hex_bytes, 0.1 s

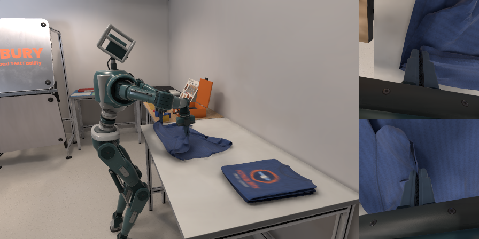R 44 503 1365, 11 99 4, 95 -12 28, 3. L -154 528 1778, 0 100 0, 28 0 -96, 3. Base. Camera 581, 0 28 96, 100 1 0

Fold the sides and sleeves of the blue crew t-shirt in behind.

80282D81A84E80A801FD08287F27FD800800800F3D800800800
